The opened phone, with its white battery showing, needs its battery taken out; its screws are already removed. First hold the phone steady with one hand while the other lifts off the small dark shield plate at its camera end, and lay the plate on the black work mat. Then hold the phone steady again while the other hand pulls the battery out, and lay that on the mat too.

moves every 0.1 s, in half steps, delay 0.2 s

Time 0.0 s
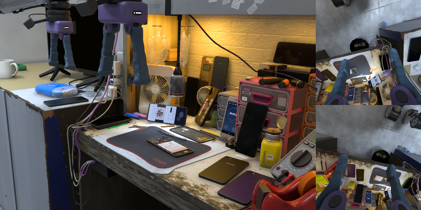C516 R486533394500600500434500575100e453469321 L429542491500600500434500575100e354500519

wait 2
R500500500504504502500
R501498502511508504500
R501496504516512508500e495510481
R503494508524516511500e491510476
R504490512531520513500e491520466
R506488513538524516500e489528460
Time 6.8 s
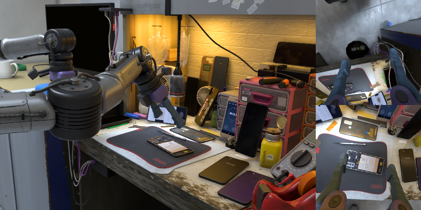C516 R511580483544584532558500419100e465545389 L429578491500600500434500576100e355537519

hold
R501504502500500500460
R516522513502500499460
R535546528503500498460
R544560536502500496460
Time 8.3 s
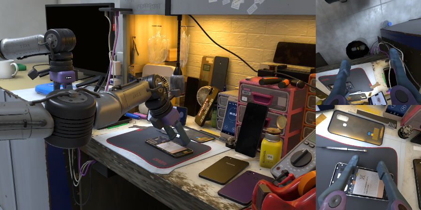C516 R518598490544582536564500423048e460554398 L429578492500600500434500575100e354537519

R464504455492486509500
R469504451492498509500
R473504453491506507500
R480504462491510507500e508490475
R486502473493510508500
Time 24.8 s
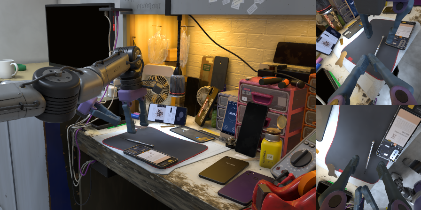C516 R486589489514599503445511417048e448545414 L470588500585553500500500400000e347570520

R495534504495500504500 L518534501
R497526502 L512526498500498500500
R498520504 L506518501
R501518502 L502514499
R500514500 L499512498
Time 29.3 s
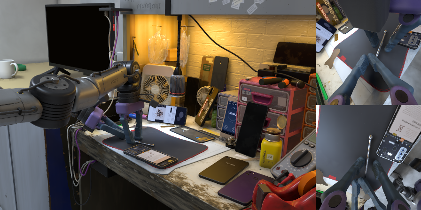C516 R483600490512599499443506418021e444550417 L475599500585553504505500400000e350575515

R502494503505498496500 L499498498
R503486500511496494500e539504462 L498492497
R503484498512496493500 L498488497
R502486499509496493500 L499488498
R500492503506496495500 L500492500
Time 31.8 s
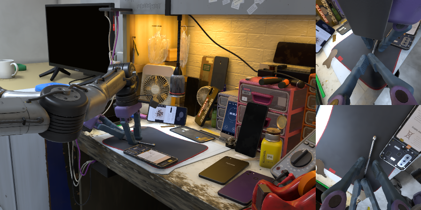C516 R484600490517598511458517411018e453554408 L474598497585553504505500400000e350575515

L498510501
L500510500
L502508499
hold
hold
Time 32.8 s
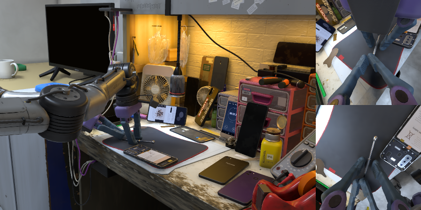C516 R484600491517598511460517410014e453554408 L474599498585553504505500400000e350576515

hold
hold
hold
R500502500500500500486
hold
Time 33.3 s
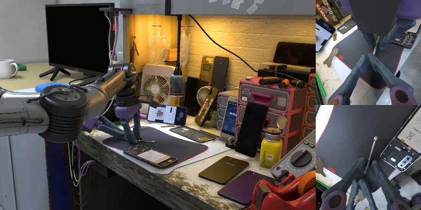C516 R484601491517598511460517410014e453554408 L474599498585553504505500400000e350576515

hold
hold
hold
hold
hold
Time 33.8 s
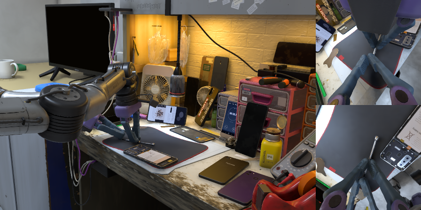C516 R484600490517598511460517410000e453554408 L474599498585553504505500400000e350576515

hold
L501500502
L500492503e502488506
L495486504502498499500
L488482504500500497500
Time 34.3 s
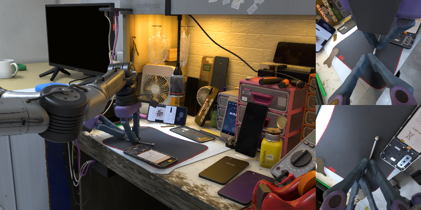C516 R484600490517598511460517410000e453554408 L474598498585553504505500400000e350576515

R495504504 L476488512501500494500
R489504506 L465494517501500492500
R482504509 L461500518500500490500
R476506512 L461498518500500490500
R473506514 L462500517500500490500
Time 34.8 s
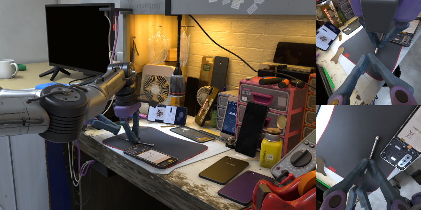C516 R483600491517598511460517410000e453554408 L469595500587549505505500400000e344576519

R472506512 L468500515501500492500
R472506512 L483500508
R472506512
R472506512
R473506511
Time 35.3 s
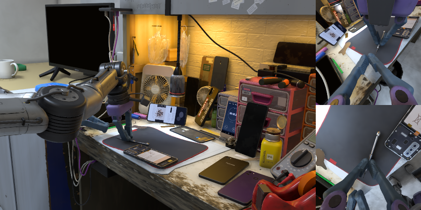C516 R477600494517598511460517410000e451554410 L460595504590542505505500400000e333580523

R477506510
R483506508
hold
R494506502
L498500501
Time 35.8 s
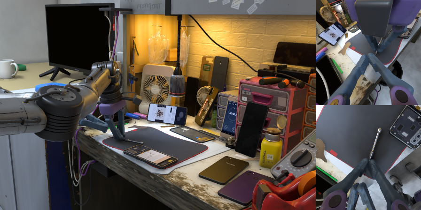C516 R471600497517598511460517410000e449555412 L460595504590542505505500400000e333580523

hold
R498504501501500502515
R498500501
R500496500
hold
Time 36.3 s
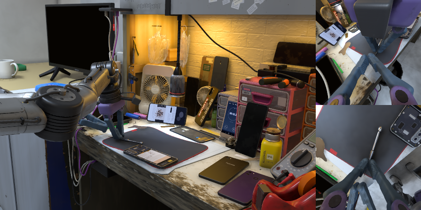C516 R470600497517598512460518410000e449555412 L460595504590542505505500400000e333580523

R500498500
hold
hold
hold
hold
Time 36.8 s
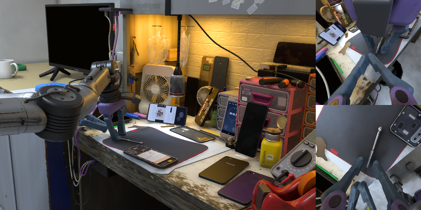C516 R470600497516598512460517410021e449555412 L460595504590542505505500400000e333580523

R500494500
R500488500500500497500
R500488500505498491500
R500490500510496484500
R502494499512496483500
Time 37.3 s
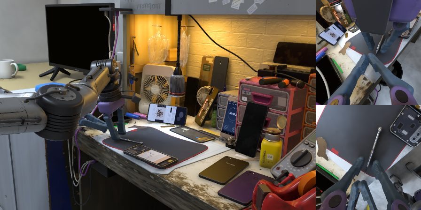C516 R470598497517598512460518410021e449554412 L460595504590542505505500400000e333580523

R500496500510498484500
R500496500507498489500
R500496500505498493500e510492490
hold
R500500500502500499500
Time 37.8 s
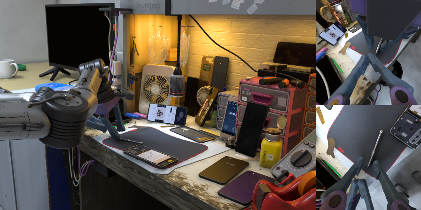C516 R470596497530593521466531411021e454556406 L460595504590542505505500400000e333580523

R500500500
hold
hold
R519504492493502511479
R536506484487504526500
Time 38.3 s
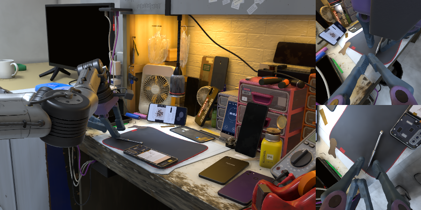C516 R470596497532592523467533412021e455555405 L460595504590542505505500400000e333580523

R541506480487504531500
R536506481487504528500
R530510484487504523500
R523514487491504517500
R513516494495502509500
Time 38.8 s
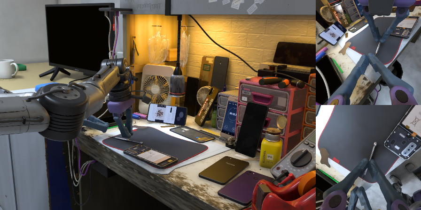C516 R478598493512598513459516410000e452552409 L460595504590542505505500400000e333580523

R504514499
R492508503
R487504506
R482504509
R480504511
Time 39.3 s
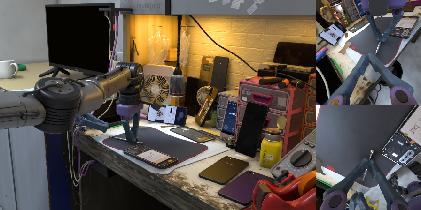C516 R481601492504600508457509410000e448551414 L460595504590542505505500400000e333580523

R480504511
R482502509
hold
hold
hold
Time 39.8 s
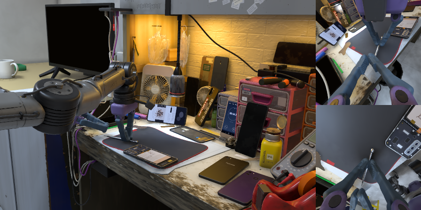C516 R477601494504600508457509410000e447552415 L460595504590542505505500400000e333580523

R502498499500500500515
R502496499
R502496499
hold
hold
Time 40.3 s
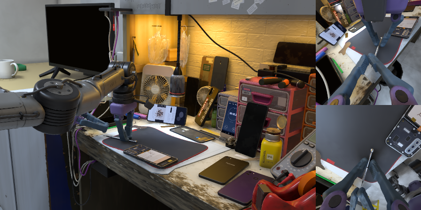C516 R476601494504600508457509410014e447552414 L460595504590542505505500400000e333580523

hold
hold
R500494500
R497488502502500499500
R491488505505500491500
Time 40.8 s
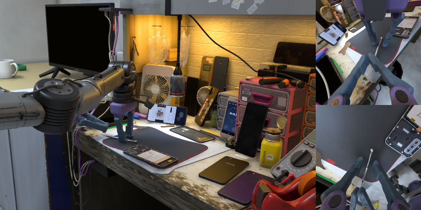C516 R476600494504600508457509410021e447552414 L460595504590542505505500400000e333580523

R486490508509500480500
R483494508511498476500
R483494508513496474500
R485494507511498478500
R487496506509498483500
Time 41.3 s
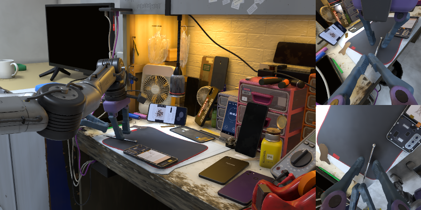C516 R473598495517598514459520411021e452554409 L460595504590542505505500400000e333580523

R491498505506498488500
R495498504504500492500
R497500502
R498500501500500497500
hold
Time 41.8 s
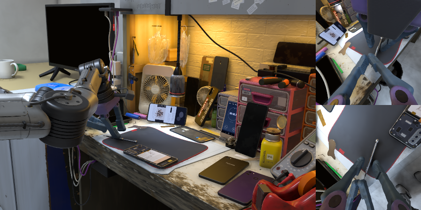C516 R470596497531592522465533412021e454556405 L460595504590542505505500400000e333580523

hold
hold
R500500500500500500497 L501510502
L500518503
R498506501500498500500 L498518501
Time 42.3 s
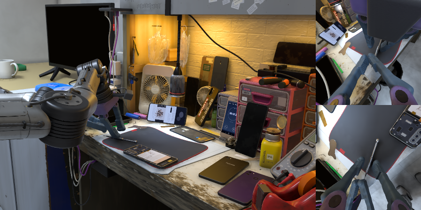C516 R470596497533592522465533412021e454556405 L460595504590542505505500400000e333580523

R497510502500496500500 L498514501
R497510502 L500512500
R498508501 L500510500
R500508500 L500506500
R500508500
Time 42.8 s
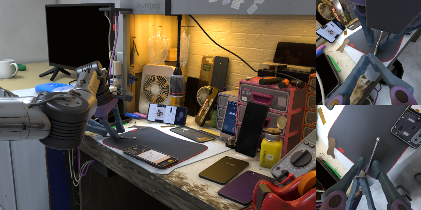C516 R470598497532592523467533412018e454557405 L460599504590542505505500400000e332582522

hold
hold
hold
R500504500495502504496
R502508499491502505500
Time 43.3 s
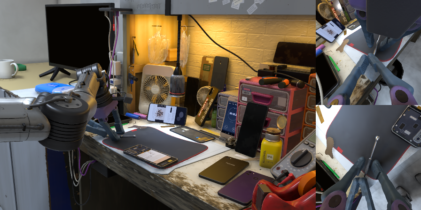C516 R470599497532592523467533412018e454557405 L460599504591542505505500400000e332582522

R502506499494502502500
hold
hold
hold
hold
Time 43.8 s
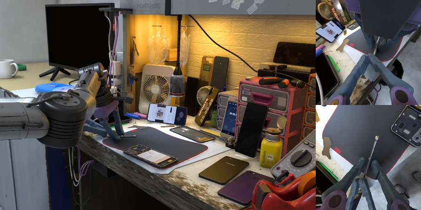C516 R470600497531593519465529411014e452557407 L460599504591542505505500400000e332582522

R502504499500500500486
hold
hold
R500502500
hold
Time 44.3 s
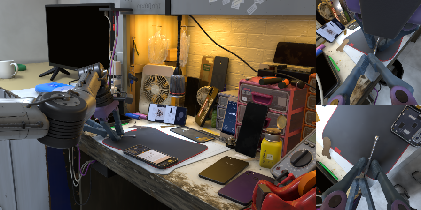C516 R470600497531593518465529411007e453557407 L460599504591542505505500400000e332582522

hold
hold
R501504502498500501500
hold
hold
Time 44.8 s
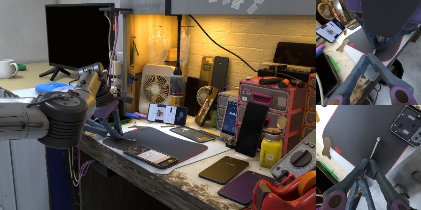C516 R470600497531593519465529411000e453557407 L460599504591542505505500400000e332582522

hold
R500502500500500500514
R500500500
hold
hold
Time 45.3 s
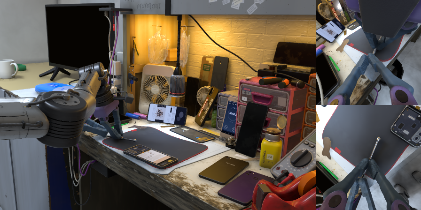C516 R470600497530594518465529411000e453557407 L460599504591542505505500400000e332582522

hold
hold
hold
hold
R500502500492502506500
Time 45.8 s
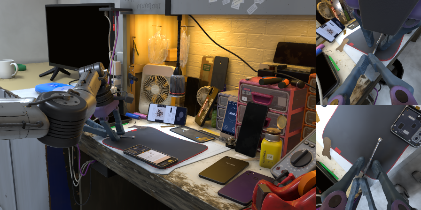C516 R470600497530594518464529411020e452557407 L460600504590542505505500400000e332582522

R499502498485502510500
R499502498485502510500
R499502498489502509500
R500500500492502506500
R500500500494502505500
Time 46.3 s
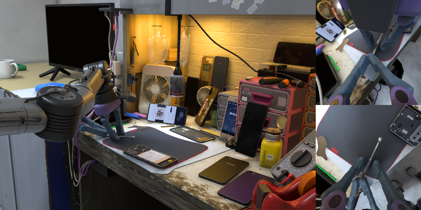C516 R469600497526596511462520410020e449555412 L460600504590542505505500400000e332582522

R500500500495502504500
hold
hold
hold
hold
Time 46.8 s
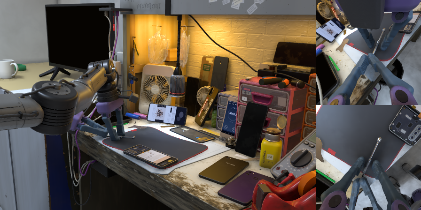C516 R470600497521598504460512409020e446553416 L460600504590542505505500400000e332582522

R500504500499512498494
R501506502499522498500
R501502502499516498500
hold
R500502500500502500500
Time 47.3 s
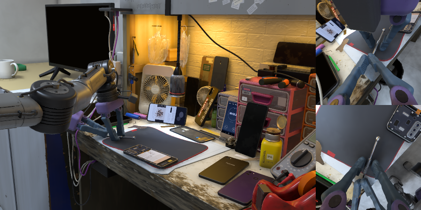C516 R469600497521598502454512412017e444553417 L460600504590542505505500400000e332582522

hold
hold
hold
R500502500500500500486
hold
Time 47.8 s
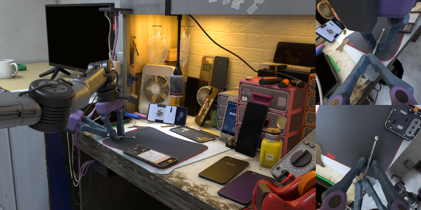C516 R470601497522598501450512414014e443552418 L460600504590542505505500400000e332582522

hold
hold
L501508502498500501500
hold
R502506499
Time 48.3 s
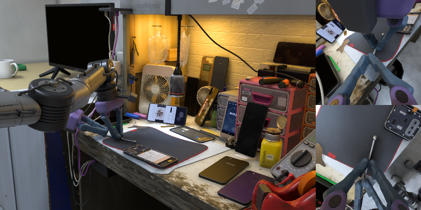C516 R469600497522598501450512414000e443552418 L460599504591542505505500400000e332582522

hold
hold
L501498502e501492504
L501490502500502500500e501486507
L500484503500510500500e496476514
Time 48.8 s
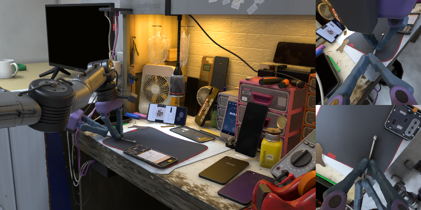C516 R469600497522598501450512414000e443552418 L460599504591542504505500400000e332582522

L498484501500518497500e492464522
R505506496 L497490502499524496500
R509506495 L497494505499524496500
R512506493 L498494504500518497500
R514506492 L500498503500512500500
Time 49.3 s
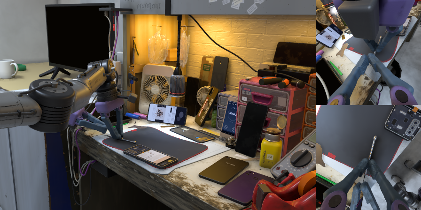C516 R470600497522598501450512414000e444553418 L459596505591541493493500400000e331574526

R512506493 L500500500500506500500
R512506493 L500500503500502500500
hold
L500500500500502500500
hold
